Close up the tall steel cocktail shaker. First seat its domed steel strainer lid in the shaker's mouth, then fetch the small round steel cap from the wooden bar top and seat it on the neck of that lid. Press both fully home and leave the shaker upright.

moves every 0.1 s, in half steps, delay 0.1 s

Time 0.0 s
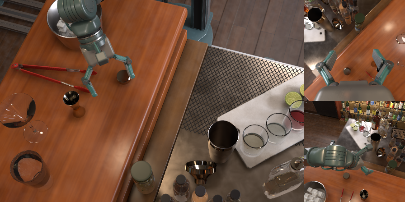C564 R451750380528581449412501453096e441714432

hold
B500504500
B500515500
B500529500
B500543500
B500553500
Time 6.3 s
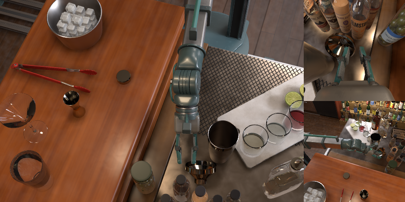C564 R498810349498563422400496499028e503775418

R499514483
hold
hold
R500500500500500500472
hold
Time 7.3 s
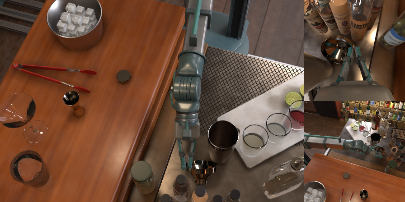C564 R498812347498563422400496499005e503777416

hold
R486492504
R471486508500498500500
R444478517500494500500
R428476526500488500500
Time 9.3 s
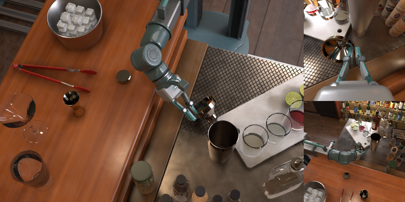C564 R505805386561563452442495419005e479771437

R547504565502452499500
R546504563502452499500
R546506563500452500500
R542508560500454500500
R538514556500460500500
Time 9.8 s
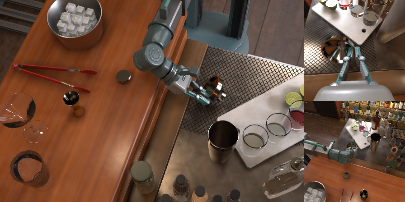C564 R515806399574563476473495404005e481772437

R528524540502470499500
R516534524502482499520
R508528510
hold
hold
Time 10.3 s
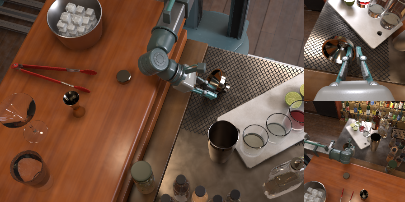C564 R518811405577563487486496401021e483776436

R500502500
hold
hold
hold
hold
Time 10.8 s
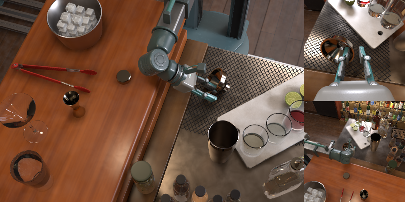C564 R518811405577563487486496401026e483776436

hold
R488490503
R476478506501500502503
R469460509501500513500
R472448512503502523507
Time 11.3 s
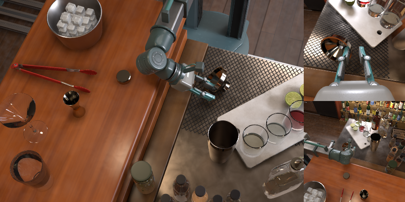C564 R515808405575564487486496401029e481773436

R485442515506502534500
R496442517509502542503
R506450515508502546500
R514458514509502548504
R524474512509502548500
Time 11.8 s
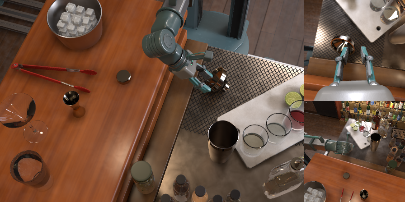C564 R514797408553584490486497401040e491754438

R532486510508502546505
R540494507508502546500
R542496508508502546504
R544496508509502548500
R544496508509500548504
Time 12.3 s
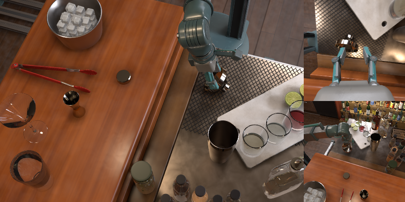C564 R522795410521598495485498401049e512746437

R542496508509500548500
R542496508508502546504
R542498508507502547500
R542500506507502547503
R537512506508502546500
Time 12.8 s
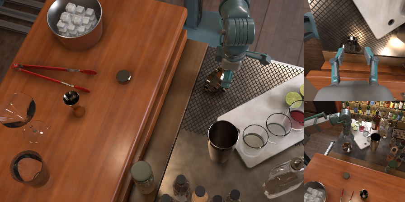C564 R531794412487599501485499401061e537745436

R532526504508502546503
R524546501509502548500
R519560499509502548500
R514566498508500546500
R511564500509500542500
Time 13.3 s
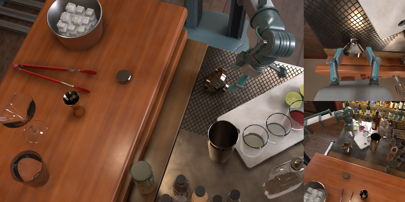C564 R536804412454588508483500401064e557758432

R508552499505500533500
R506540500504502524503
hold
R502510499
R500502500501500502500
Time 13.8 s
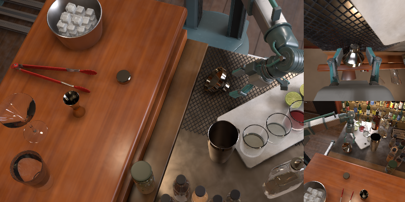C564 R538811412439579510483500402067e565769430

hold
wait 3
R496504500500504500500
R492508501500508500500
R487512501500516500500
R483514501500520500497
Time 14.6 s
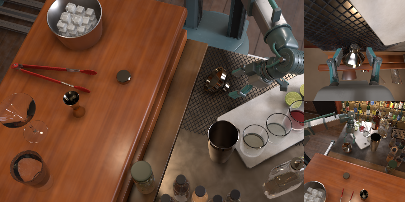C564 R537812412439579512480500402067e564770429

R479516502500524500500
R476520504500522500491
R476524506500516500500
R479526507500510500500
R485518506
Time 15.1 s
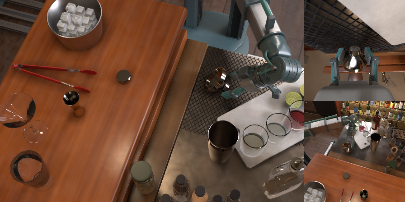C564 R532816413442579521466500406058e559773425

R493510503
hold
R500500500500500500460
R500500500500500500460
R500500500500500500460
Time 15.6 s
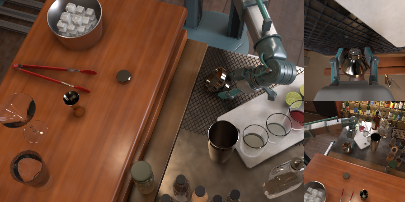C564 R531818414442579522465500406054e558775426

R500500500500500500460
R500500500500500500462
hold
hold
hold
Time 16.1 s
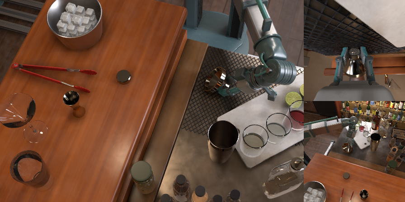C564 R531818414442579522465500406035e558775426

R500484500
R499464498499500498500
R500440494492504490500
R497426488485510485500
R495422483477514477500
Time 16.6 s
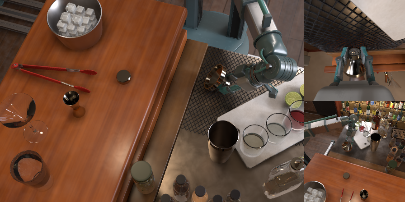C564 R531810413446582520463498407035e556766426

R495426478473518472500
R494432476470518469500
R494434474467518468500
R495434472467518468500
R493436473467518468500
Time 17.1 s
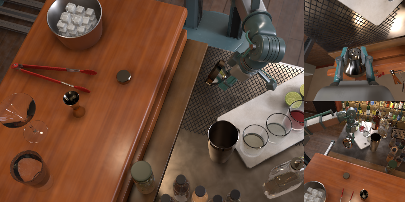C564 R530795408467594506450488414035e545747428

R494440470470520469500
R491444469470520469500
R492450464469520467500
R491454463467518468500
R490458461467518468500
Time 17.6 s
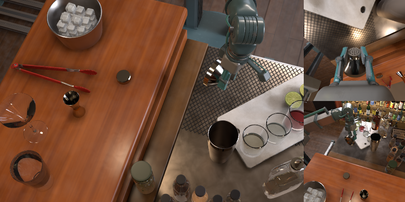C564 R528784401490599487435483426035e533736432

R490460461467518468500
R489460459467520468500
R489462459467520468500
R489460459467520468500
R490460461467518468500
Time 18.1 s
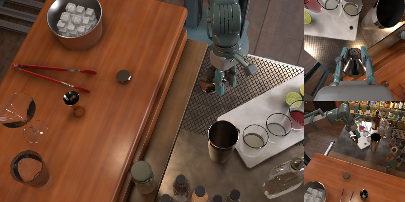C564 R526775392509593464421484440035e522731436

R488460460469518467500
R488460460469518467500
R488460460470518469500
R489460459468518470500
R488460462468518470500
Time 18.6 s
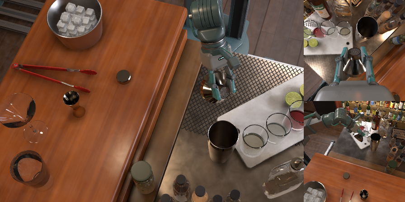C564 R524767384523579443412492454035e513731439

R489462463471518471500
R490470472477514477500
R493478479482510484500
R495488489490506491500
hold
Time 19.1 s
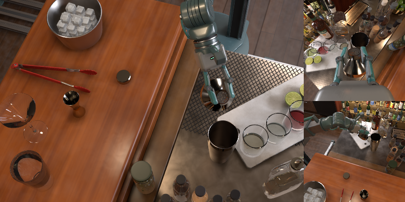C564 R522761378528564428407500463035e509733442

hold
hold
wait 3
R503500486495500498500
R505500470487500495500
R508500442476500490500
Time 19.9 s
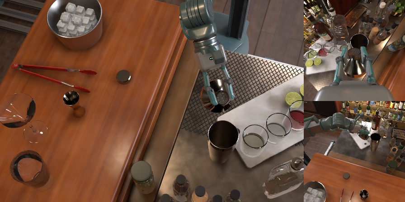C564 R522761376528561426407500464035e509735441

R510500420467500488500
R513502406462500486500
R514508403461500484500
R510518420469500487500
R506526441479502491500
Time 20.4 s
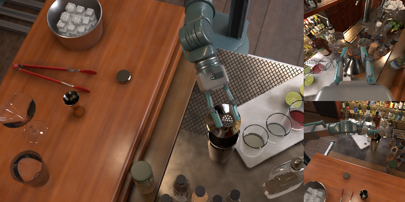C564 R525762358534539414407500464035e509746431

R502526469
R501524487
R498516501498500501500
R496510510
R494504516497500499500
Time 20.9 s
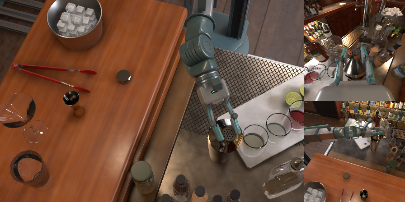C564 R525766354534534412407500464035e509752429

R492502518495500498500
R494502516490500496500
R495504515484500494500
R496504512482498492500
R496506512479500491500
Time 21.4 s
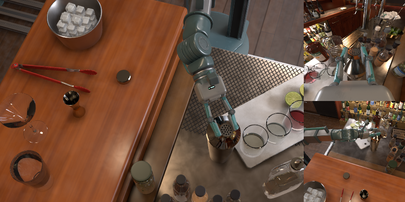C564 R524767357535526410407500464035e507757433

R498506510477500492500
R498506510477500492500
R496508506480500493500
R497506503482500492500
hold
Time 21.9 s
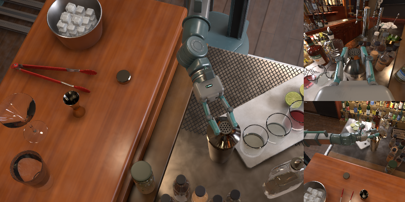C564 R523768359536509407407500464035e506766436

hold
R500500500
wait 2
R500502500
R500504500
R500508500
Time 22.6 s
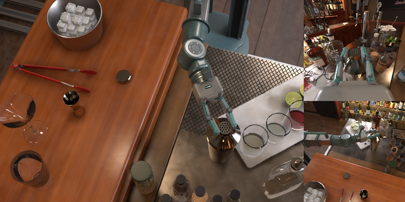C564 R523769359536507407407500464035e506768437

R500510500
R500510500
R500514500
R500518500
R500520500
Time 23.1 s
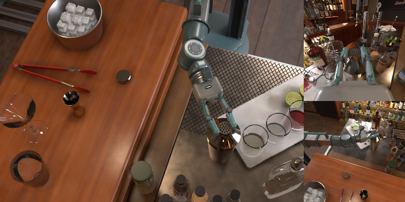C564 R523769359536505407407500464035e506769437

R500524500
R499526498
R501526497
hold
hold
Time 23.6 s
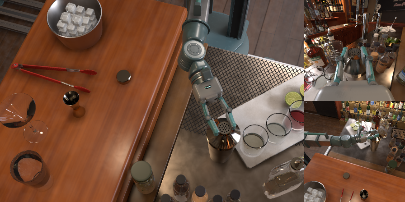C564 R523770359536504407407500464035e506770436

hold
R500516500
R500506500505500502521
R500504500
hold
R500504500
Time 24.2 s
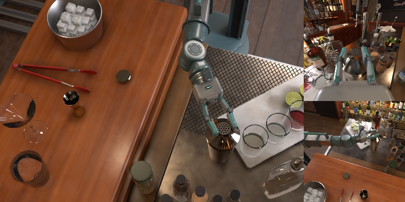C564 R523770359536505407407500464052e506769437

hold
hold
R501498502
R497488508504502500500
R491474519509504501505
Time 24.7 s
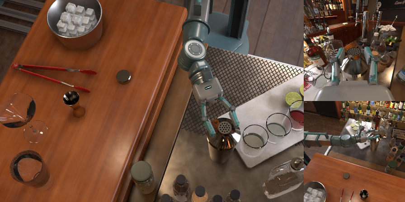C564 R523770359535507407406500465056e506768437

R476462536518508501500
R457456553525514503507
R432472565534518503500
R411494572536522504503
R397514575540524503500
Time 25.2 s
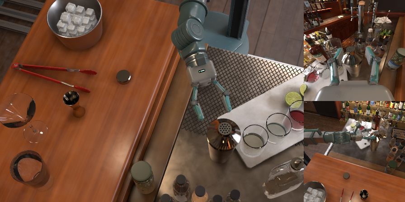C564 R513763370526525407404504474066e502755447

R391522576541524505500
R389524577541524505500
R389526577541524505504
R389528577540522503500
R389530577538522504500
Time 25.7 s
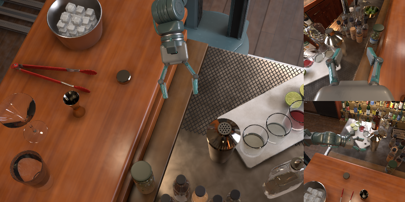C564 R490768386510551415401506492070e491746458

R389532577538522504500
R392534578536520504500
R392536578536520504500
R393536575534518503503
R396534572532518504500
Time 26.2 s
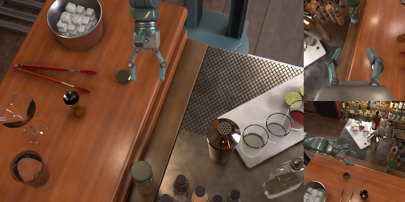C564 R466775403497572430400504508070e478742464

R404532566529516503500
R425526553523512503500
R447520539516508502500
R471512523
R487506510504502500500
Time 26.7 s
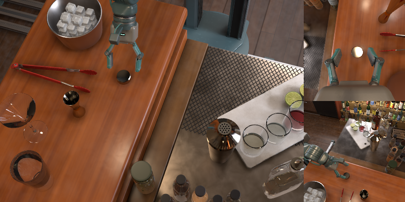C564 R451780413490581443401500517073e469742466

hold
hold
hold
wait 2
R498512496
R497526493500502500494
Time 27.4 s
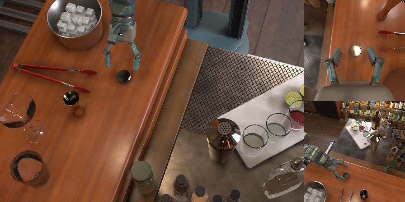C564 R451781414490582443402500517073e468742466

R495546489
R495558489500502500491
R497558493
R498546496
R500528500
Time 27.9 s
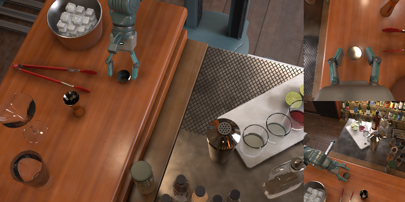C564 R450791412490582443402500518064e468751465

hold
hold
R500500500500500500460
R500500500500500500460
R500500500500500500460
R500500500500500500460
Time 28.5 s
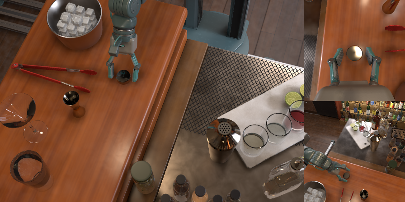C564 R450793412490582443402500518058e468752465

R500500500500500500460
R500500500500500500490
R500500500500500500490
R500500500500500500490
hold
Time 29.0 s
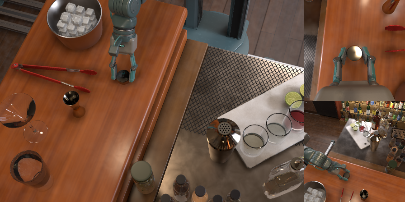C564 R450793412490582443402500518044e468752465

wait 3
R500482500
R503464497
R520436485503496501500
R540418472504490500500
R568414454504484500500
R589422439506480500500
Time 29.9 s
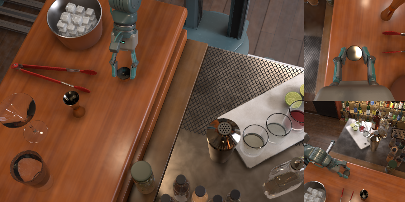C564 R454782409491583444401500515044e471741461

R603432431506476500500
R608438427506476500500
R610442426506476500500
R612448425506476500500
R613454423506476500500
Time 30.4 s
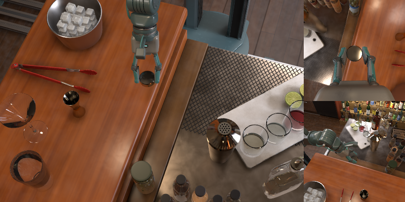C564 R476768395500585448400499499044e485728444

R615458422506476500500
R617466421506476500500
R617472421506478500500
R614478425506478500500
R607482429506480498500
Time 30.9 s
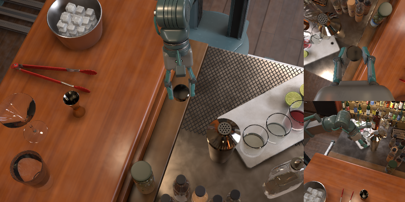C564 R500760378508588453402499482044e501720426

R586486442504484498500
R565492458504488498500
R538496476
hold
hold
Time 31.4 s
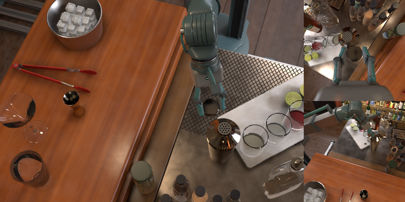C564 R515758368513589456404500473044e510717415

hold
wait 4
R506500493504500500500
R511500485510500502500
R521500467520500507500
R529502455527500508500
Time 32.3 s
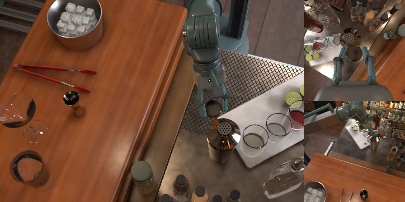C564 R516758366512590459404501473044e512716411

R535506444532500510500
R537512443532500510500
R532518452527500508500
R524524464517500504500
R514526481
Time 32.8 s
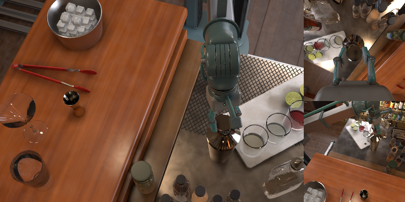C564 R523760356506598479404500473044e521714390

R506524493
R500516504
R498508510
R495504513497500499500
R495502515492500497500
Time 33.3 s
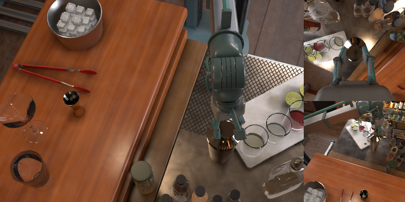C564 R524764355506598481404501473044e521717390

R495502515482500494500
R496502512474500494500
R498504510466500492500
R499504507463500489500
R500504504463500489500
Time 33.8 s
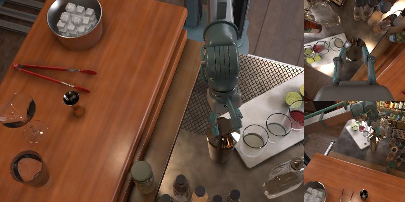C564 R524765358510593466404500472044e518721402

R499504503465500489500
R498506501470500491500
R500508500477500492500
R499506498486500497500
hold
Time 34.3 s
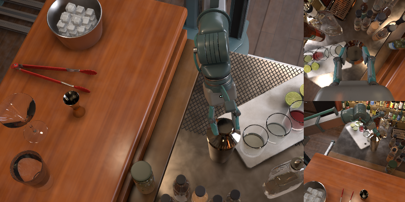C564 R523766358516583446404501472044e516728412

hold
R500500500500500500500
hold
hold
R500502500
R500506500
